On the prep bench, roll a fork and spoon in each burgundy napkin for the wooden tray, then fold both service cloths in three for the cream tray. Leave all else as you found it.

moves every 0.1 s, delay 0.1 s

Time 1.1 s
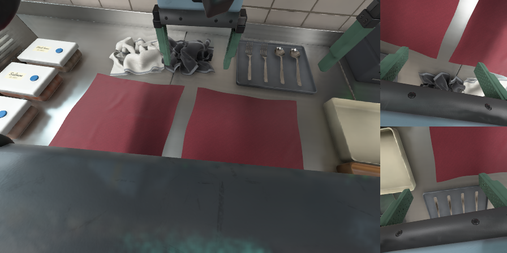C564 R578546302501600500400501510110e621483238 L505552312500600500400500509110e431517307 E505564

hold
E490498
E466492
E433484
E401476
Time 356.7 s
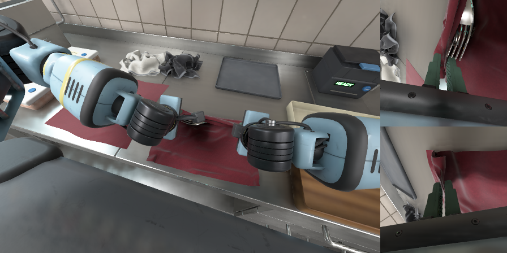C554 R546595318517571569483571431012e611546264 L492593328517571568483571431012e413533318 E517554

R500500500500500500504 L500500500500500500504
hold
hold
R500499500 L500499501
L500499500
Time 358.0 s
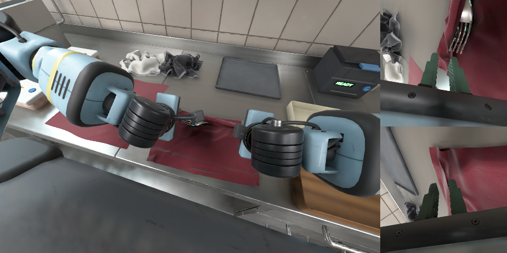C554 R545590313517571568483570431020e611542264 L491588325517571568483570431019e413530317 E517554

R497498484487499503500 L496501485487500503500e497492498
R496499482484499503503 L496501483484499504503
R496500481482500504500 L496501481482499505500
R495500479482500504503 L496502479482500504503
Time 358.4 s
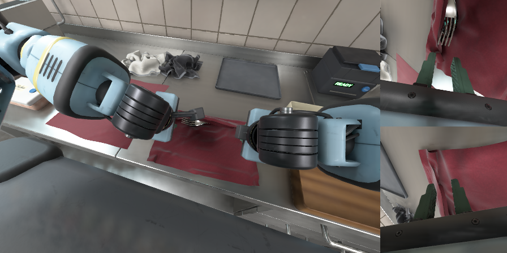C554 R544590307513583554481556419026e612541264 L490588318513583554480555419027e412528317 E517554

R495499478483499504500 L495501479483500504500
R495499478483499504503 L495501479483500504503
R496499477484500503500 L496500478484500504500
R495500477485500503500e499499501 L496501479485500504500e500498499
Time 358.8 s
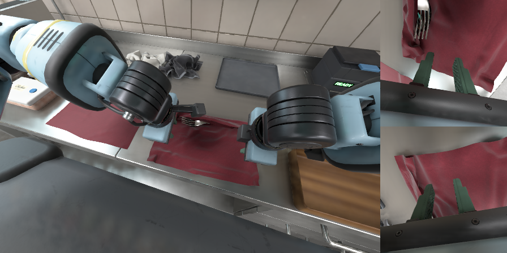C554 R542589297507595530478531407032e613540264 L488589309507595530478531407033e410527316 E517554

R495500479486499503500 L495501480486500503500
R496500480487499503504 L495500481487499503503
R497500482489500503500 L497500483489500503500
R497500485491500502500 L498501486491500502500
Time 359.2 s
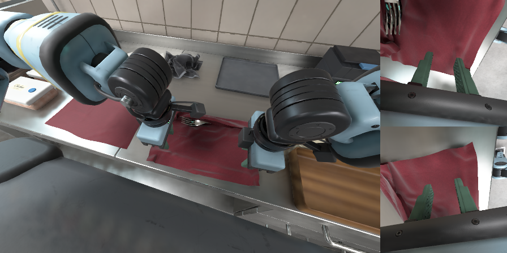C554 R539588287502600509478509403036e613540264 L485588299502600509478509403036e410527316 E517554

R498500492494500501500 L498501492494500501500
R499500498 L499500497
R500500500
hold
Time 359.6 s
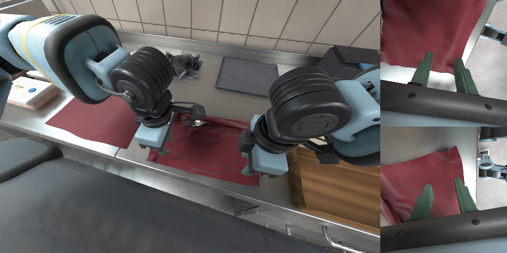C554 R538588283500600500478500403036e612541264 L485588295500600500477500403036e410528316 E517554

R500501500 L500501500
R500505499 L500505499
R500510498 L500510498
R500513497 L500513498
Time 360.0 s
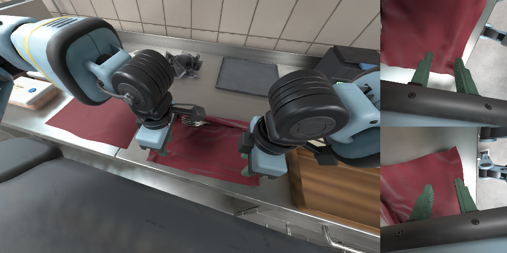C554 R538590283500600500478500403036e613542264 L485590295500600500477500403036e410528316 E517554

R500514497 L501514498
R499514498 L501513498
R499513498 L500512498
R500510499 L500510499
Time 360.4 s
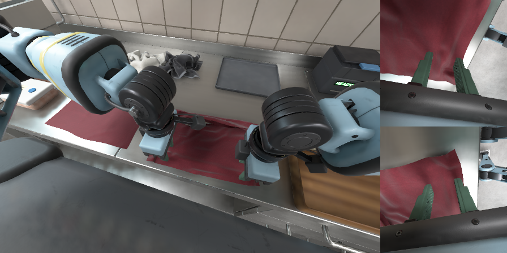C554 R538596282500600500478500402036e613545263 L485596294500600500477500403036e411532317 E517554

R500508500 L500508500
R500506500 L500506500e502500500
R500505500 L500505500
hold
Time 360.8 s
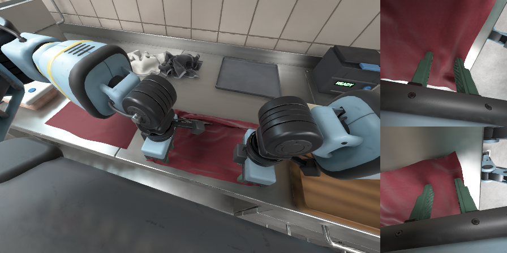C554 R538599282500600500478500402036e613547263 L485599294500600500477500403036e412533317 E517554

hold
R500502501500500500495 L500502501500500500495
R501502502500500500490 L501502502500500500490
R501502503 L501502503
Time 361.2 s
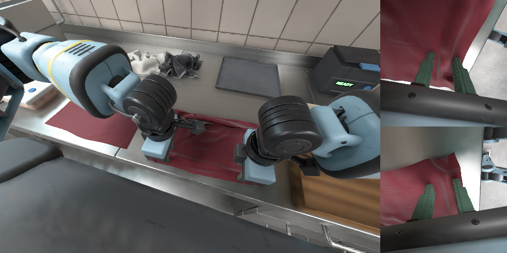C554 R538599282500600500478500402026e613548263 L485599294500600500477500403026e412533317 E517554

R501502503500500500494 L500502503500500500495
R501502503 L500502503
R501502502501500500495 L500502503501500500495
R501502503 L501502503
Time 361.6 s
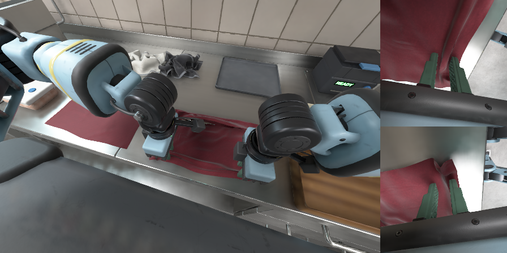C554 R539599283500600500478500402016e613548263 L485599295500600499477499403016e412533317 E517554

R501502503500500500495 L501502502500500500494
R500502503 L500502503
R500502503500500500497 L500502503500499500497
L500502503
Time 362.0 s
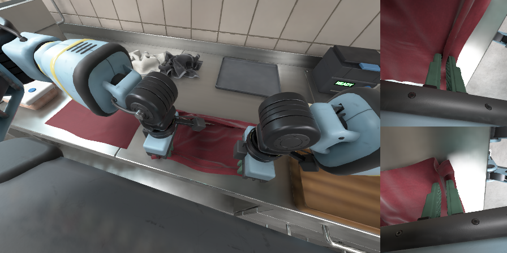C554 R539599284500600500478500402011e613548263 L486599296500600500477500403010e412533317 E517554

R501502502500500500495 L501502503
R501502503 L501502503
R501502503
L500502502
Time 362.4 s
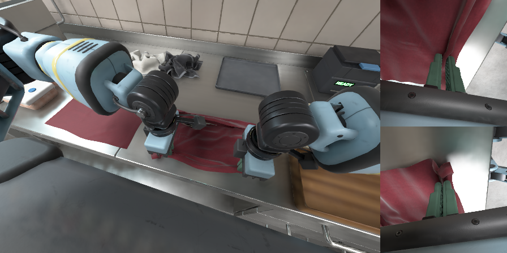C554 R539599285500600500478500402002e613548263 L486599297500600500478500402008e412534317 E517554

hold
hold
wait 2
R500500501 L500499500
R501497501 L500496501
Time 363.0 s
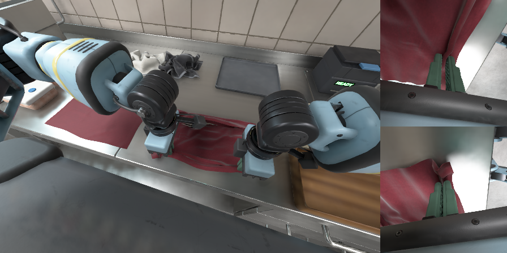C554 R539599285500600500478500402002e613548263 L486599297500600500478500402008e412534317 E517554

R501494501 L500494501
R500491501 L500492501
R500490502 L500490502
R501489503e501489500 L500489503
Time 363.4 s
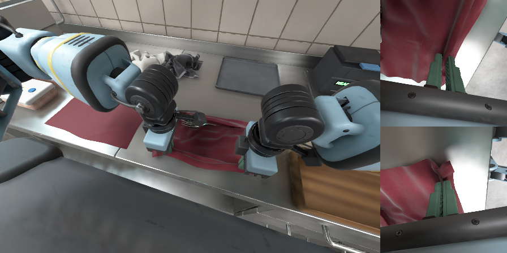C554 R539596286500600500478500402002e613546263 L486596298500600500478500402008e411532317 E517554

R501487504e499488501 L501488504
R501485506 L501486505
R502482509 L502484508
R503480511 L502483511
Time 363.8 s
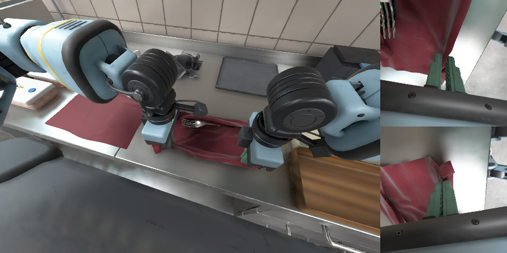C554 R540590288500600500478500403002e613542263 L486590300500600500478500402008e411530316 E517554

R503480514 L503483513
R503481517 L503483515
R504482519 L504484516499501500500e502492499
R505485520499500500500 L504487518e502492499
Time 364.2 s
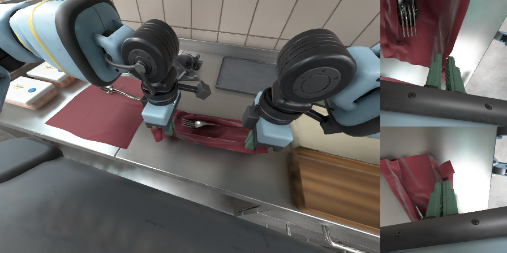C554 R541582294500600500478500402002e611537264 L488583305500600500478500402008e411526316 E517554

R505486523498500500500 L505488521498500501500
R505487526498500500500 L505489524
R506489528498500500500 L506491525498500501500
R506493528498500500500 L505494525497500501500
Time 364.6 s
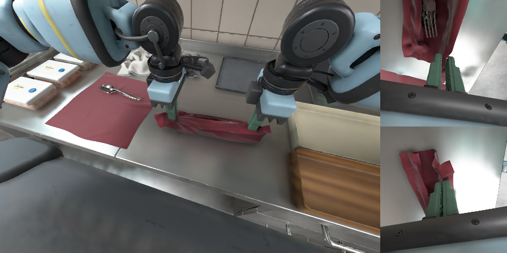C554 R543576304499600497478497403002e608535267 L490578314499600497478497403008e413524316 E517554

R506498527497500501500 L505498523497500500500
R505502525496500501500 L505502522496500501500
R505507524496500501500 L505506521495500501500
R505510524496500501500 L505510520495500501500
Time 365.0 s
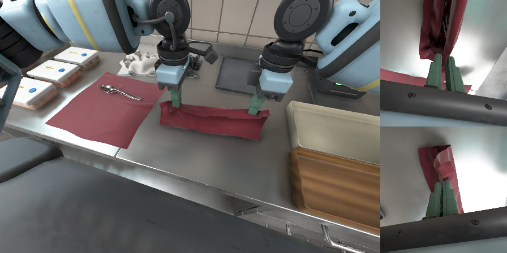C554 R546574317498600491478490403002e603534270 L492577326498600491478490403008e417525318 E517554

R505512523495500501500 L504511519495500501500
R505513521495500501500e485502509 L504512518495500501500
R504515519495500501500 L504513517495500501500e512506503
R504516518495500501500 L503515516495500501500
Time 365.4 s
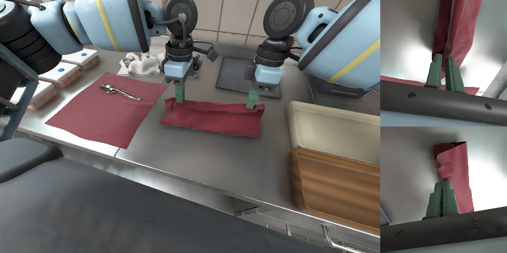C554 R548579325496599484478483404002e597536274 L494581333496599483478483404008e422529319 E517554

R504518517495500501500 L503516514495500501500
R503521516495500501500 L503518512495500502500
R502519513496500501500 L503516511496500501500
R502516511496500501500 L502514510496500501500
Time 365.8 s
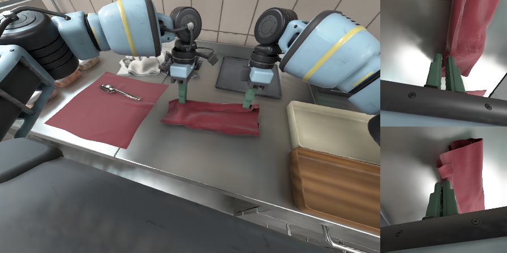C554 R550588333494596474479474406002e588540278 L496589340494597475478474406008e428533321 E517554

R502515509496500501500 L501512508496500501500
R501513507496500500500 L502512506496500501500
R501511506497500500500 L502510506497500501500
R501510505498500500500 L501508505497500501500
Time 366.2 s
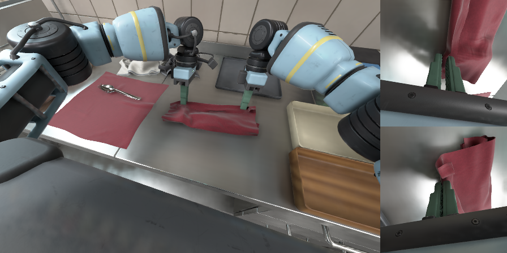C554 R551594337493595468479468408002e580543281 L496594344493595468479468408008e434537321 E517554

L500504503
R500501501499500500500
hold
hold
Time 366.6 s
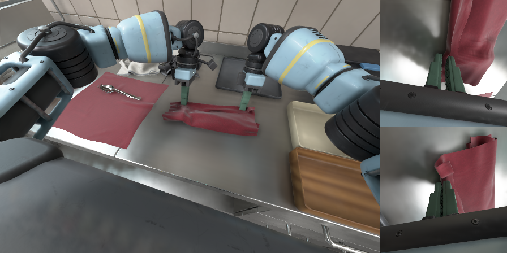C554 R551596338493594466479466408002e575544282 L497595345492594466479466409008e436538321 E517554

hold
hold
hold
hold
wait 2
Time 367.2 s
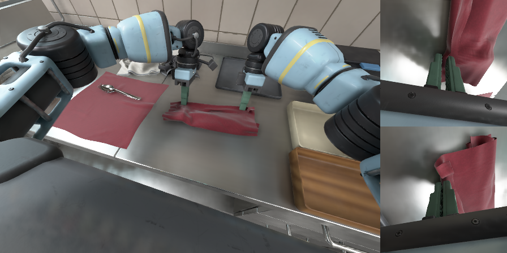C554 R551596338493594467479466408002e575544282 L497595345492594467479466408008e436538321 E517554

hold
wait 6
R500501502502500500500 L501501501501500499500
R501501505503500500500 L501501502502500499500
R502501506504500499500 L501501503502500500500
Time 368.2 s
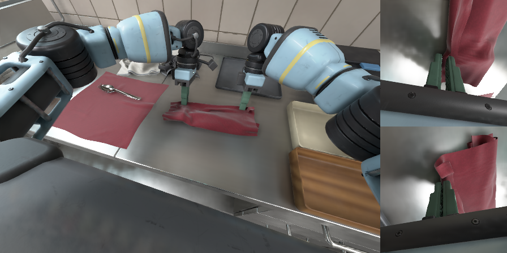C554 R551596338493594468479467408002e576544282 L497596345493594467479466408008e436538321 E517554

R502500507505500499500 L501501504503500500500
R502501508505500499500 L501501504503500499500
R502501509505500499500 L501501504503500499500
R501501509505500499500 L501501504503500499500
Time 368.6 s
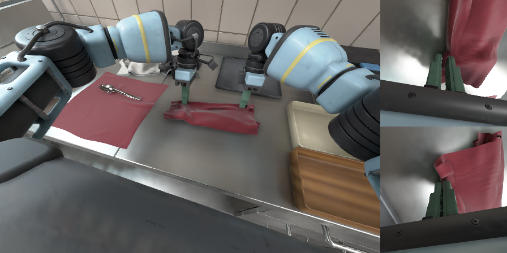C554 R552597342494597475479474406002e576544282 L497596347493596471478471407008e435538321 E517554

R502501508505500499500 L501501504503500499500
R502501507505500499500 L500501504503500499500
R501501505504500499500 L500500503502500500500
R500500503
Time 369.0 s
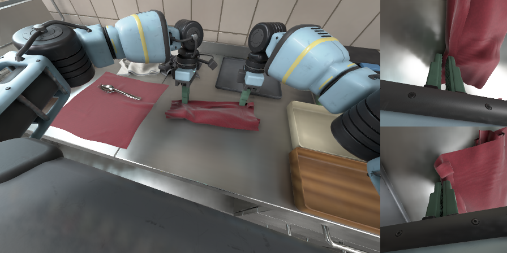C554 R553597345496598481478481404002e577543282 L498597348495597475478475406008e435538321 E517554

L500500500501500500500
R500500500
hold
hold
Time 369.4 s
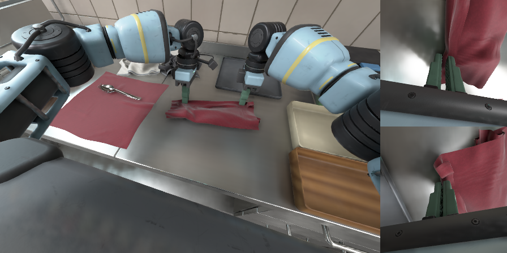C554 R553597346496598483478483404002e577543282 L498596348494597477478476405008e435538321 E517554

hold
hold
R500500500500500500510
R500500500500500500507
